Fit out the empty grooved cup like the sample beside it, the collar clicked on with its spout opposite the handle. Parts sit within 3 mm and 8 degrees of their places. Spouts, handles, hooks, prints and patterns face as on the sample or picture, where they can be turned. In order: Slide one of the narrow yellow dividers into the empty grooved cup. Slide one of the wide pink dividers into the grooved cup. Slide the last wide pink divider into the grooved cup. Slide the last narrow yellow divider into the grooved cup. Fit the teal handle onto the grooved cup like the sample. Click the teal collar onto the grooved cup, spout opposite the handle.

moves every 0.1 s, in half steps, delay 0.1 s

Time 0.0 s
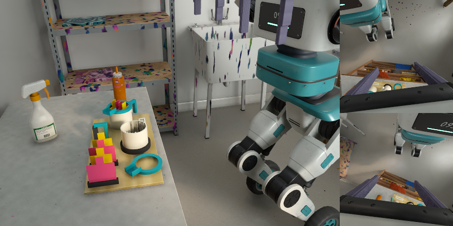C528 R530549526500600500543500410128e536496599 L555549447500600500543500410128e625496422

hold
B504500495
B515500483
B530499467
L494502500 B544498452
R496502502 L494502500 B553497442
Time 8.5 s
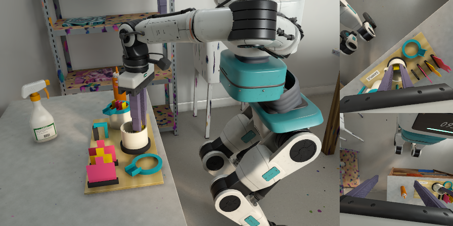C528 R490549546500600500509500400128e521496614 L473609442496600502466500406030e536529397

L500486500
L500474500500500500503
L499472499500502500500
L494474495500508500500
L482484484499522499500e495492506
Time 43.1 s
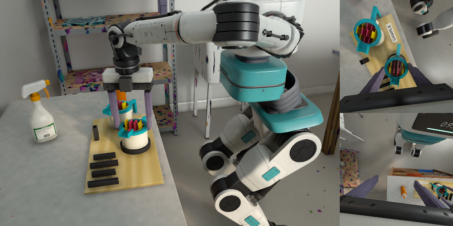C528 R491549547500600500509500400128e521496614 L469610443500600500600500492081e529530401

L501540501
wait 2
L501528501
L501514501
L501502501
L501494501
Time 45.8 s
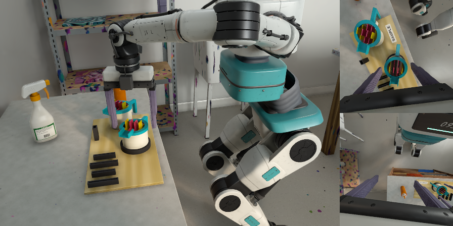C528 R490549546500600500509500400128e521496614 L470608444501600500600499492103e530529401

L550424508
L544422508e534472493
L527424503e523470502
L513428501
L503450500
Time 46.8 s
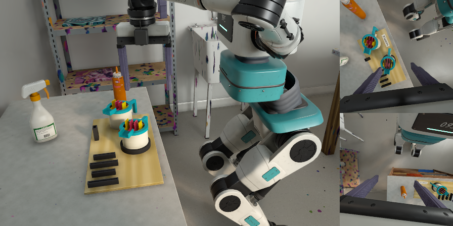C528 R490549546500600500509500400128e521496614 L481581446501600500600499492103e539520399

hold
hold
hold
hold
hold
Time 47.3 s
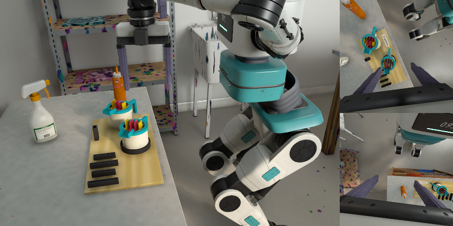C528 R490549546500600500509500400128e521496614 L481581446501600500600499492103e539520399

hold
hold
hold
hold
hold
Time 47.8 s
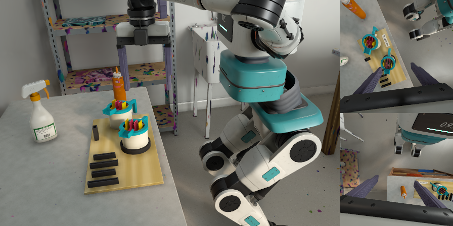C528 R490549546500600500509500400128e521496614 L481581446501600500600499492103e539520399

done
